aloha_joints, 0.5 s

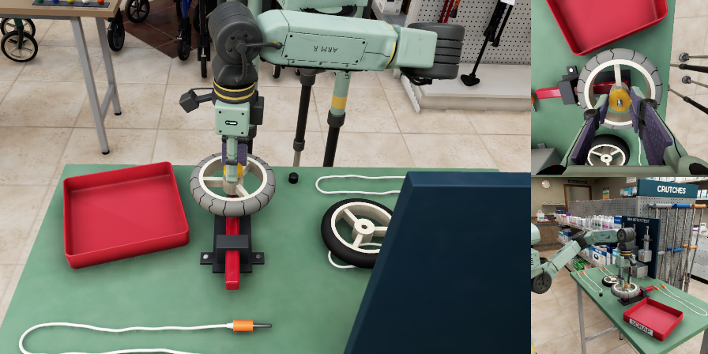R joints -16 114 74 102 63 99 17, 567 -297 120, 0 0 -100, -95 33 0, 33. Torso joints 570. Camera 1174 -445 670, -69 24 -68, 28 96 6
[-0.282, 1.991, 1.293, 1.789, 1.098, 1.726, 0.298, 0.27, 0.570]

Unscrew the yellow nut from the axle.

[-0.282, 1.998, 1.299, 1.786, 1.092, 1.723, -0.817, 0.20, 0.569]
